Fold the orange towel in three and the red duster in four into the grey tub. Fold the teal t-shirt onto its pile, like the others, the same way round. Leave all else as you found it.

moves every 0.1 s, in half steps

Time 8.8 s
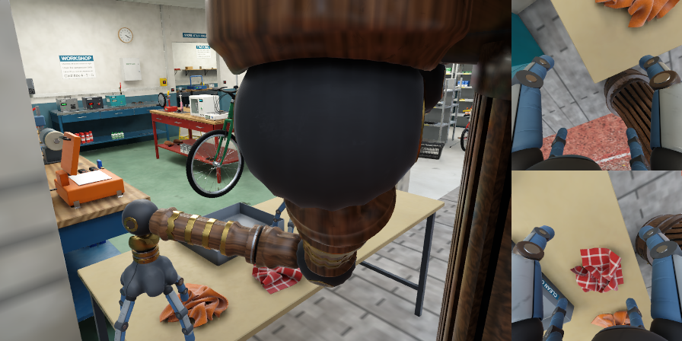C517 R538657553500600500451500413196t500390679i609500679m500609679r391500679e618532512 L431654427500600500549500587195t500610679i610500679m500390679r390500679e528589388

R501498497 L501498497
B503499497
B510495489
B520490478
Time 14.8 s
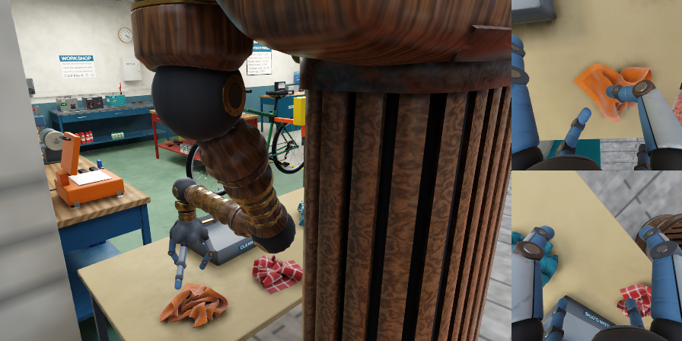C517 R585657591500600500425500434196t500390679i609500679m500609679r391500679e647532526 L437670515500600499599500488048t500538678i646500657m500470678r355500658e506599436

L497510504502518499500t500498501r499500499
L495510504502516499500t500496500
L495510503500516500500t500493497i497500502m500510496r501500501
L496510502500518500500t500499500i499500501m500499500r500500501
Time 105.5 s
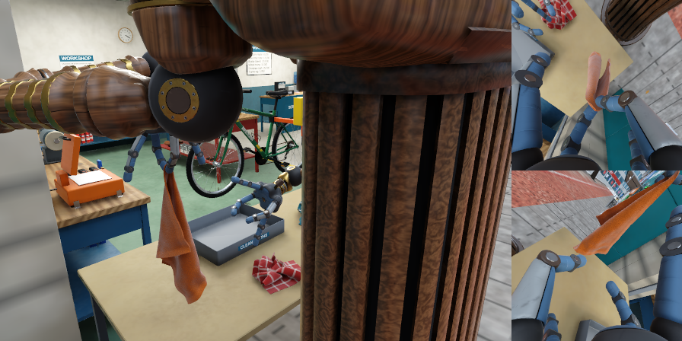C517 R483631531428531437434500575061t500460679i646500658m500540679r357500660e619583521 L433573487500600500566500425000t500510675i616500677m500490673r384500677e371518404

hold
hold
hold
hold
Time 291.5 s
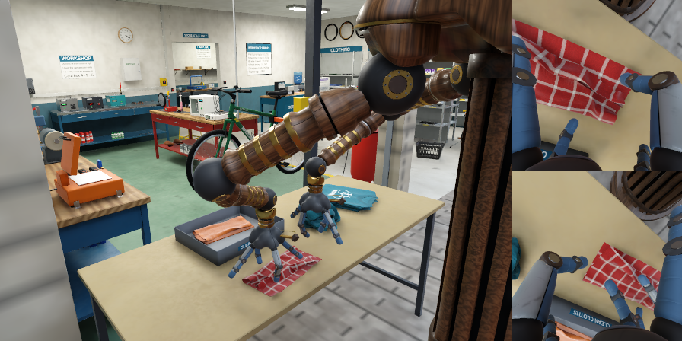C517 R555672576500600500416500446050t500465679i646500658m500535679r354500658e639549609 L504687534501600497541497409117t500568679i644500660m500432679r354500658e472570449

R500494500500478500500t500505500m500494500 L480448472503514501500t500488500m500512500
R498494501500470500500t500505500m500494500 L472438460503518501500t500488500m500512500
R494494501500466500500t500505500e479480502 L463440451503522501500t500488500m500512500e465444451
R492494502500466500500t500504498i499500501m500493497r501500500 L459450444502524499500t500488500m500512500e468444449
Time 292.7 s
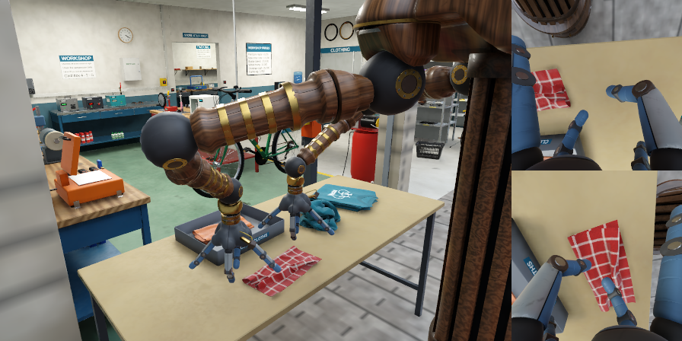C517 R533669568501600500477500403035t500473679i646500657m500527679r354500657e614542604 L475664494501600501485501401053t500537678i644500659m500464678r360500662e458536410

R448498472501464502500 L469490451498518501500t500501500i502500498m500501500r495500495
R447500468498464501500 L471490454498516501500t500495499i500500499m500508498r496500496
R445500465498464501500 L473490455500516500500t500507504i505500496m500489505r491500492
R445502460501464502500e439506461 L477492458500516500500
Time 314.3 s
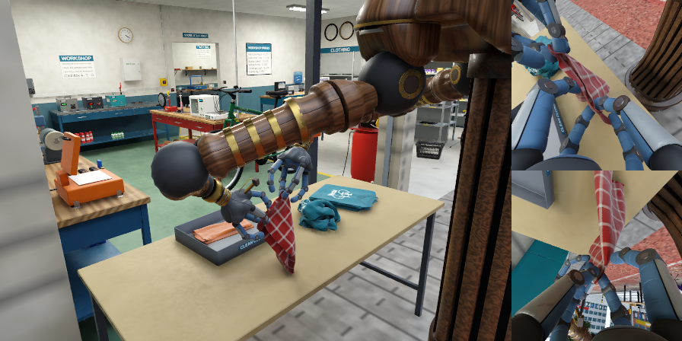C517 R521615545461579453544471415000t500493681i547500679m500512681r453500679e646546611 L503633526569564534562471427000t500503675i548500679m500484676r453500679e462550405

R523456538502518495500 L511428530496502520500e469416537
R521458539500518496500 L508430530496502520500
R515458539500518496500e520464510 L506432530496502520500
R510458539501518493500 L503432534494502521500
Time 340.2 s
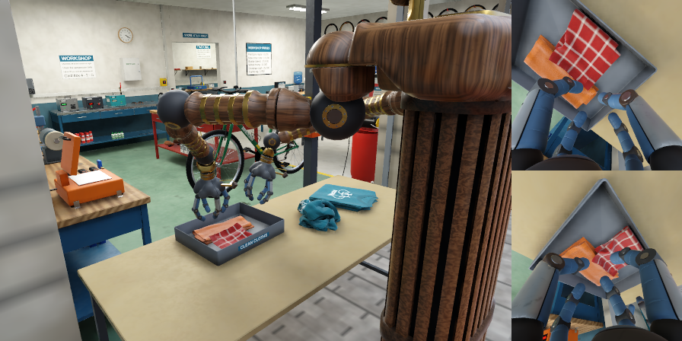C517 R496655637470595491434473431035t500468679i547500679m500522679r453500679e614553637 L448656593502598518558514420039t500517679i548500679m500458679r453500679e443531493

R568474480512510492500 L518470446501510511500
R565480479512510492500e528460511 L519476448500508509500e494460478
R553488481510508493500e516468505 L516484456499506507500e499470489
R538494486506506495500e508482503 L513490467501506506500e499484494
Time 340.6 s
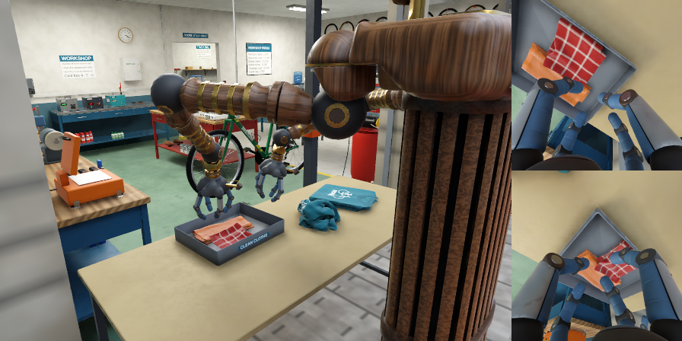C517 R509651633474597501428482433035t500468679i547500679m500522679r453500679e623543640 L451651583495598519552518416039t500517679i548500679m500458679r453500679e441520487

R521500492 L506498481e499498498
R507498496
R501498497499500498500
hold
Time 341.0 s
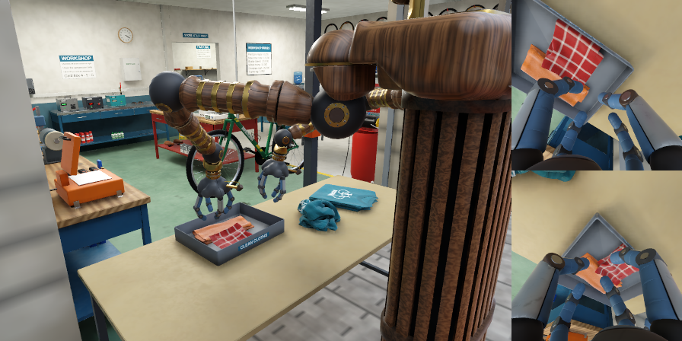C517 R510651633476597502427483434035t500468679i547500679m500522679r453500679e624542640 L451651582495598519551519416039t500517679i548500679m500458679r453500679e441519486

hold
hold
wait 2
R499498498
R496500497
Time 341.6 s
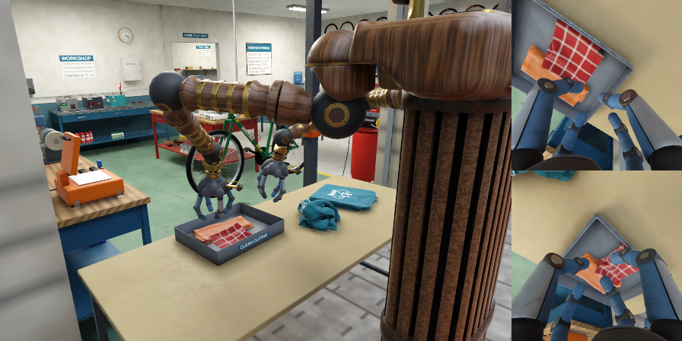C517 R510651633476597502427483434035t500468679i547500679m500522679r453500679e623542640 L452651582495598519551519416039t500517679i548500679m500458679r453500679e441519486

L501498497
R501498497
hold
R504496498t500503500i532500505m500507500r468500505 Lt500510500i532500505m500510500r468500505
R510486502499500498500t500497500i588500487m500513500r412500487 L506486499498508501500t500520500i588500487m500505500r412500487
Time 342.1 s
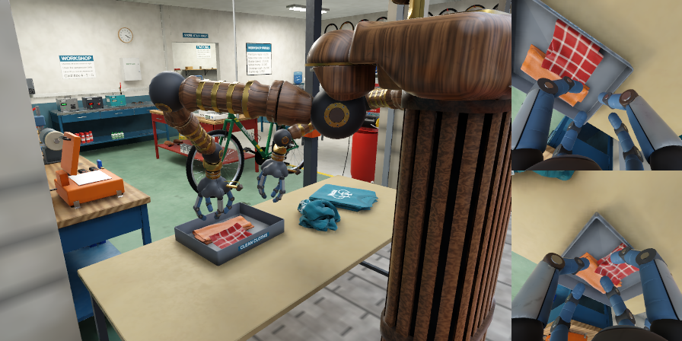C517 R510651633476597502427483434036t500468679i553500680m500523679r447500681e623542640 L451651582495598519551519416040t500519679i553500681m500459679r447500681e441519486

R516474505500500496500t500491500i584500484m500518500r417500484 L511474499494516501500t500521499i583500484m500498500r416500484
R523460511502500495500t500485500m500519500 L515460499491524500500t500522500m500488500r445500481
R529452515501500493500t500483500i521500488m500519500r481500489 L519452497489530501500t500520500i517500490m500483500r481500489
R532450515500500491500t500482500i512500491m500519500r488500491e505462502 L522450496489532501500t500520500i513500490m500481500r486500490e509478513
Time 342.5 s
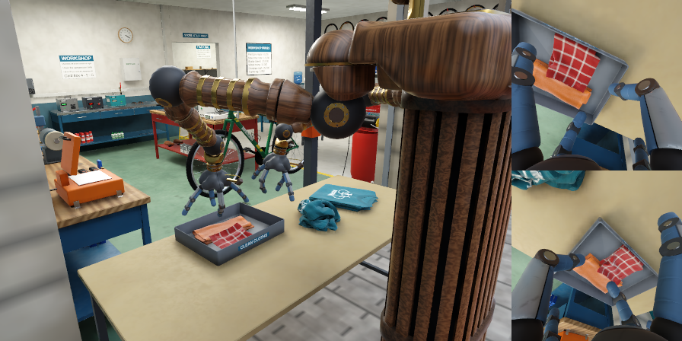C517 R514644635480598502426486434071t500454679i636500665m500544679r365500666e626536641 L454643582497599514535514407074t500547679i635500666m500453679r365500666e442514486

R532452515500500491500t500482500i510500492m500519500r490500493 L525452497488532499500t500518500i511500492m500482500e510480515
R532454515500500491500t500487500m500515500r492500493 L525454497488534499500i509500493e509488518
R529458515499500489500 L525460497489534501500r497500497e509488518
R531462514501500488500t500497500 L525464497489534501500
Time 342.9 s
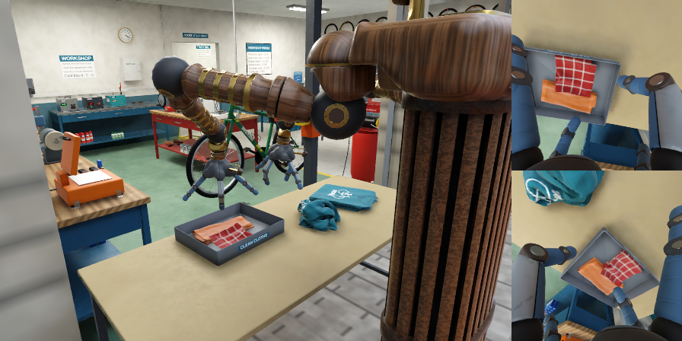C517 R521634639486599502425491434107t500436679i645500658m500563679r357500660e629527641 L460634581500600506510506401108t500564679i646500658m500437679r355500658e444509488

R532466515502500490500r495500496 L527466496489532501500
R532470515501500493500r495500496 L527470491491532500500
R533474513497500495500 L529474490496534500500e505494511
R531474514497500495500 L530476489498534501500e505490506
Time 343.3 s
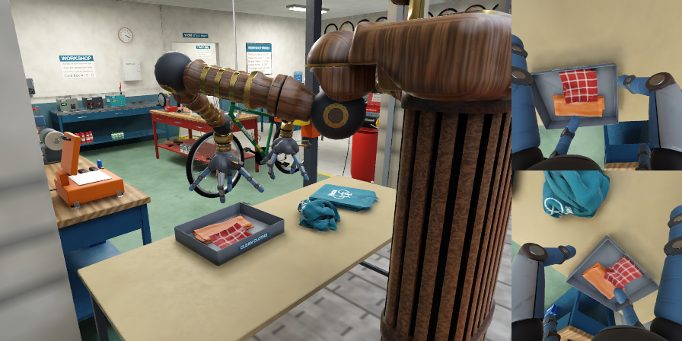C517 R529627643492600502425495434110t500435679i646500658m500565679r355500658e634522641 L466627580500600500484500401109t500565679i646500658m500436679r354500657e445505490

R532474515499500494500 L531476491500534500500e504492503
R532478515500500496500 L530478489500536500500e502498504
R531480514498500496500 L530478489500536500500e501498502
R532482515497500495500 L531482487499534498500e501498502
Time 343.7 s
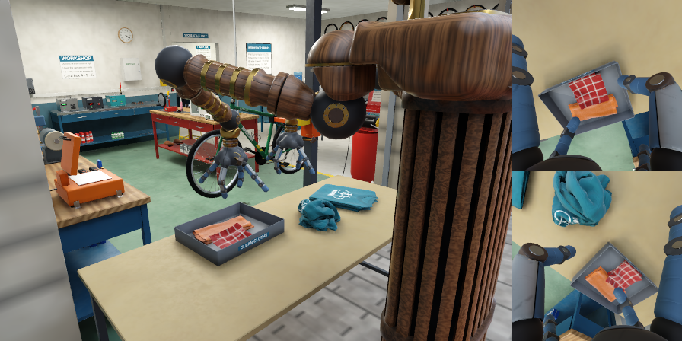C517 R536622646495600501425497434110t500435679i646500658m500565679r354500658e639519641 L472622578499600500457500410109t500565679i646500658m500436679r354500657e445502490

R532482515 L533484486499534498500e503494501
R531484514500500496500 L532486489500532500500e502498504
R528490511500500496500 L530488488500528500500e500506504
R520494508498500496500 L523492489500522500500e500506504
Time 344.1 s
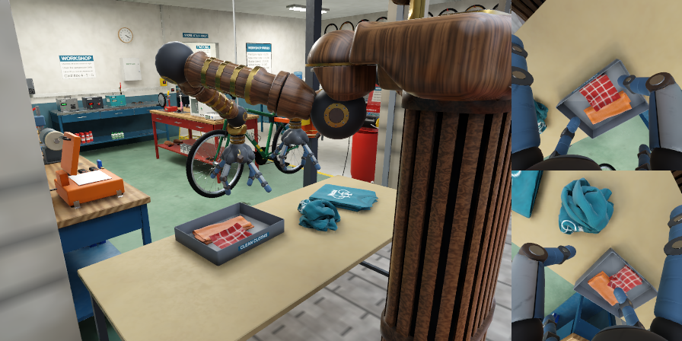C517 R543620650499600500425499434110t500435679i646500658m500565679r354500658e643516640 L479619576499600500436500423109t500565679i646500658m500436679r354500657e446500489

R513496505 L516498492500516500500e501506506
R507496501 L509498496e501506506
Le500506504
hold
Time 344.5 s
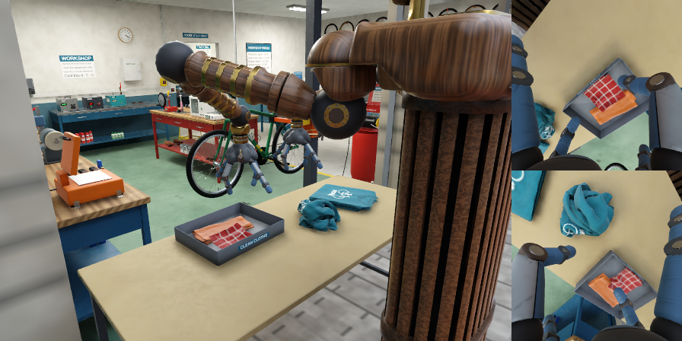C517 R545619651499600500425499434110t500435679i646500658m500565679r354500658e644516640 L482619575499600500431499428109t500565679i646500658m500436679r354500657e446500489

hold
hold
hold
L500500496
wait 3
B500498500
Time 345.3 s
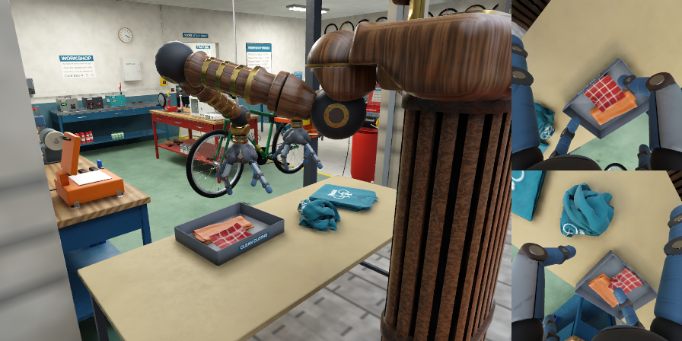C517 R545619651499600500425499434110t500435679i646500658m500565679r354500658e644516640 L482619575499600500431499427109t500565679i646500658m500436679r354500657e446500489

B499493500
B499485500
L504498500500502500500 B498477500
B497469500
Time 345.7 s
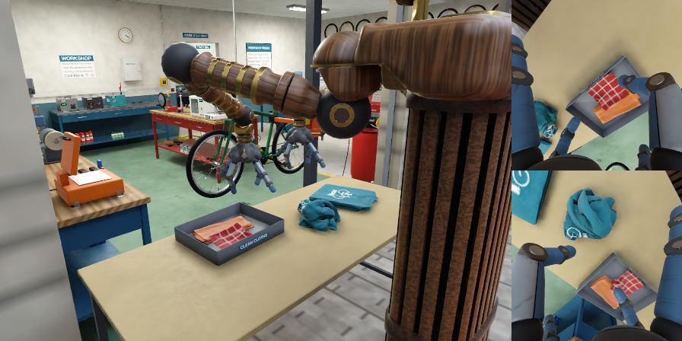C517 R550619655500600500425500434110t500435679i646500658m500565679r354500658e649516644 L487620579500600500431500428109t500565679i646500658m500436679r354500657e451500492

R508500503 B496462500
B495456500
B495450500
B495446500
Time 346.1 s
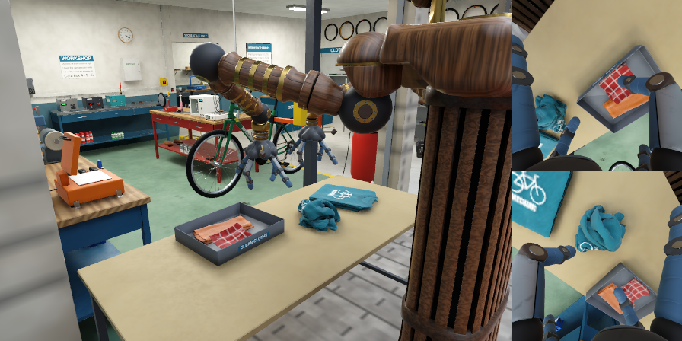C517 R567619667500600500425500434110t500435679i646500658m500565679r354500658e665516655 L504619591500600500431500428109t500565679i646500658m500436679r354500657e466500504

L502498499 B495444500
B494442500
B494440500
B494440500
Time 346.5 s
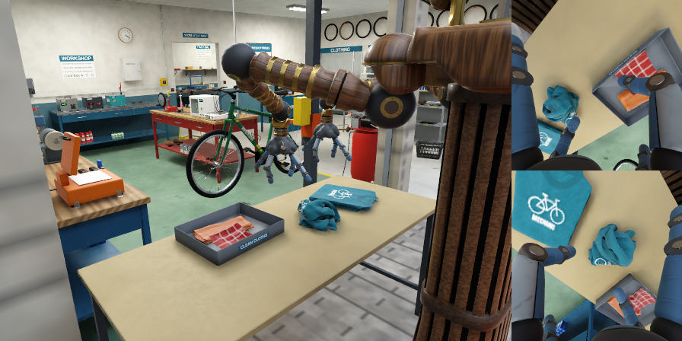C517 R589619683499600500425499434110t500435679i646500658m500565679r354500658e686516670 L526619607500600500431500428109t500565679i646500658m500436679r354500657e487500519

B495442500
B495445500
B495449500
B495453500
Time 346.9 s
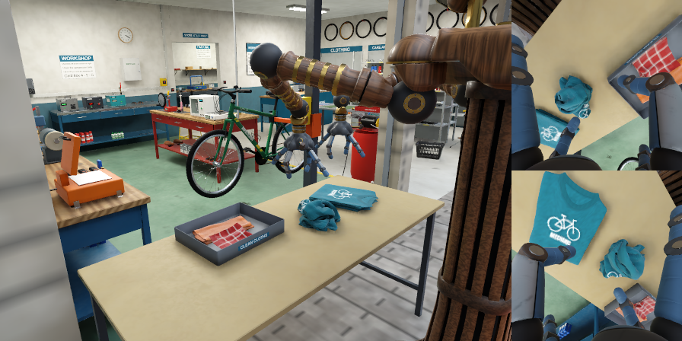C517 R609619697499600499425499434110t500435679i646500658m500565679r354500658e706516685 L546619621500600500431499428109t500565679i646500658m500436679r354500657e508500533

B496459500
B497466500
B497473500
B498480500
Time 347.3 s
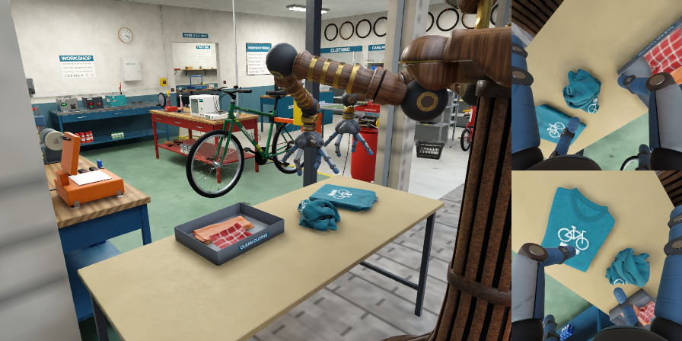C517 R620619706499600499425499434110t500435679i646500658m500565679r354500658e719516694 L557619629500600500431499428109t500565679i646500658m500436679r354500657e520500542

B499488500
hold
hold
R502496495 L509508491502492499500t500499500m500501500 B500500500
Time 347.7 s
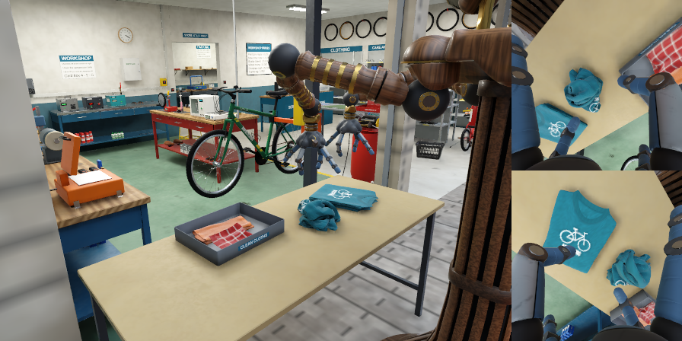C517 R621619706499600500425499434110t500435679i646500658m500565679r354500658e721516696 L558620630500600500431500427109t500565679i646500658m500436679r354500657e523500544

R509494496500502500500 L523516489503482501500t500493500m500507500
R517492498500504500500 L537526489504472503500t500488500m500512500
R521492497500504500500 L543534488505466502500t500488500m500512500e506510522
R520492495500504500500 L545538487505464502500t500488500m500512500
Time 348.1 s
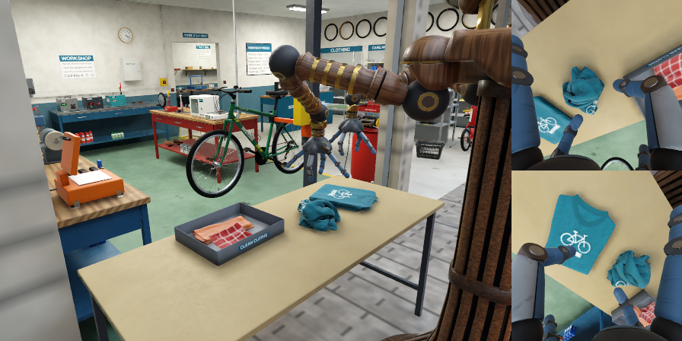C517 R625618706499600500423499436110t500435679i646500658m500565679r354500658e724515696 L566626628498600503449501414086t500553679i646500658m500447679r354500657e524501547

R517490494500504500500 L540540487505464502500t500488500m500512500
R515488495500504500500 L537544489505464502500t500488500m500512500
R517490494502504499500 L538544490504464500500t500488500m500512500
R519490493501504497500 L537544493506464499500t500488500m500513500e506536530
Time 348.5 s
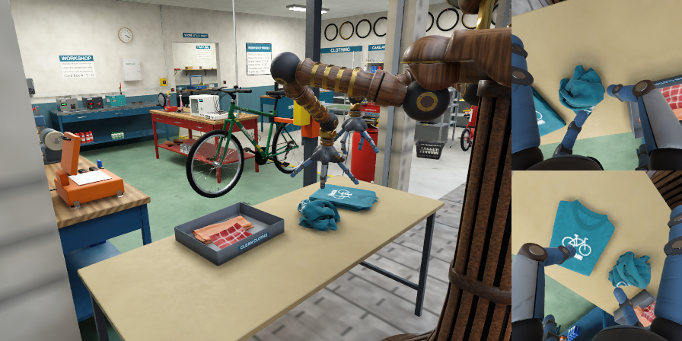C517 R629616706500600500421500438110t500435679i646500658m500565679r354500658e728513695 L575636626496600505476504403057t500537679i646500658m500461679r354500657e525506553

R520490495499504498500 L534548497507464501500m500509500e510536535
R520490495500504500500 L533548499505464502500t500492497i498500501m500512496r502500502
R520490495500504500500 L532548502505462502500t500498500i500500499m500503500r499500500
R520486495500504500500 L529550506507464501500t500496499i500500499m500506498r500500501
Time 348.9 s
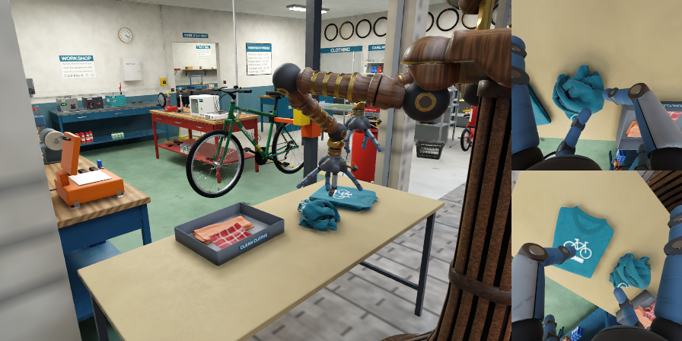C517 R633614705500600500419500441110t500435679i646500658m500565679r354500658e732512694 L582647627493599508504508400039t500530678i644500658m500471678r354500657e527515560

R520488495500504500500e512488497 L529554508508464498500t500487494i496500503m500518491r505500504
R520488495500506500500 L529556510510464497500t500499500i501500500m500502500r501500500
R522488494500506500500 L532558511511464499500t500493497i499500501m500511495r503500502e511568526
R524488495500506500500 L530560512511464499500t500508504i503500498m500490505r496500497
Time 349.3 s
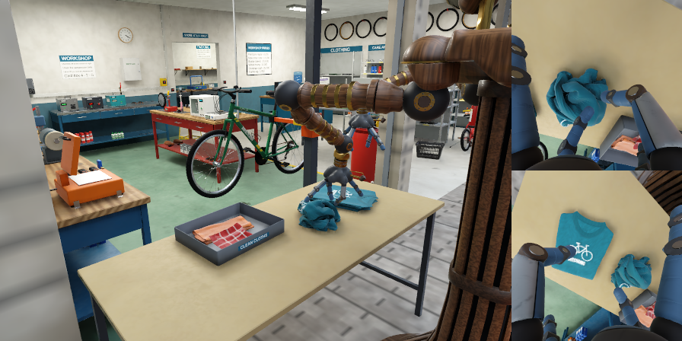C517 R638612705500600500417500445110t500435679i646500658m500565679r354500658e736508693 L589661631491599512532515406022t500522676i644500659m500481674r357500660e529530566

R525486497 L529560513511466499500t500505503i501500499m500492504
R522486496499504498500 L522564509511466499500e514580511
R520486495499506498500 L516566505508466498500e514576506
R518486496500506500500 L506568504506476499500e514570502
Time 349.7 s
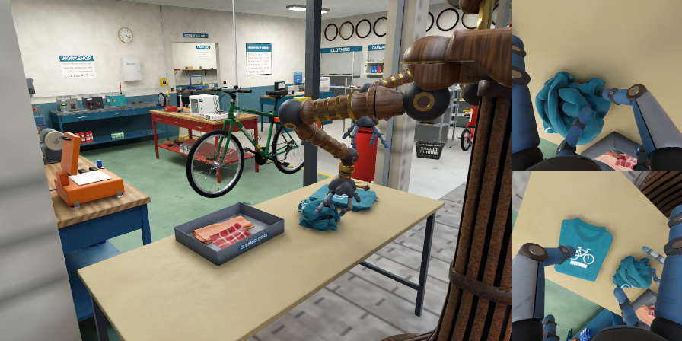C517 R643609705500600500415500448110t500435679i646500658m500565679r354500658e741506691 L593675633488598515555519418037t500529679i646500658m500472679r354500657e532547568

R518488496500504500500 L498568501504486500500e513560500
R515488495500504500500 L495566503504494500500e514552502
R513490496500504500500 L494560505e514546502
R510490497 L494548505e513534503
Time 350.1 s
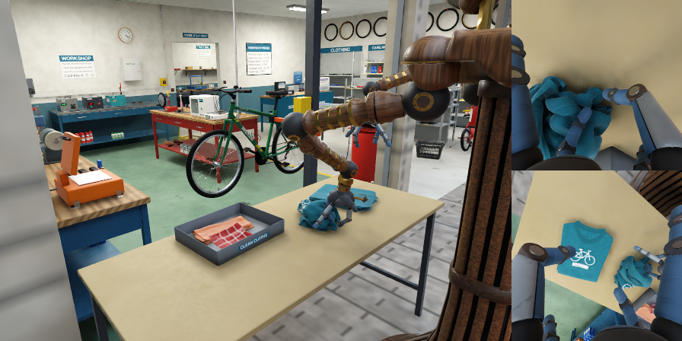C517 R646607704500600500413500450110t500435679i646500658m500565679r354500658e745505690 L592690635488598517558521421037t500529679i646500658m500472679r354500657e535559569

R507492496500502500500 L494534505
L496516502
hold
L498500496
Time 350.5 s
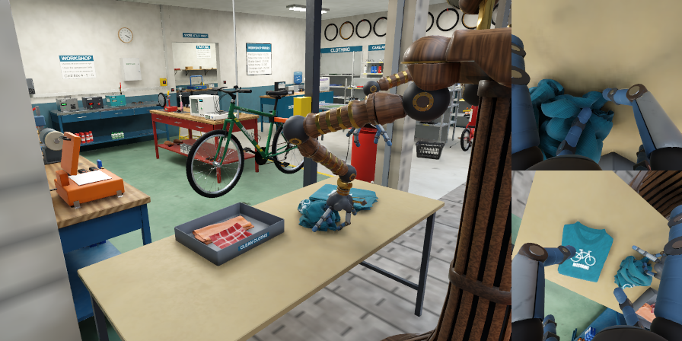C517 R647607704500600500413500451110t500435679i646500658m500565679r354500658e746504689 L591693636488598517558521421037t500529679i646500658m500472679r354500657e537562569

hold
hold
L501498497m500499500
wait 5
Lm500499501
R498498496
hold
hold
R500496496
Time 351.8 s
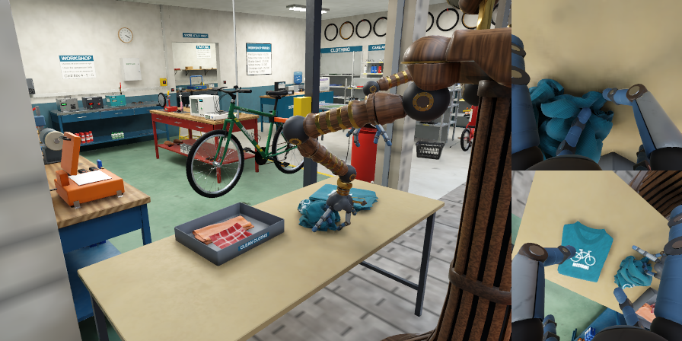C517 R646607704500600500413500451110t500435679i646500658m500565679r354500658e745504689 L591693636488598517558521421039t500529679i646500658m500471679r354500657e536562569

hold
R500498496 Lm500501500
hold
hold
L500492491500502500500t500497500m500503500
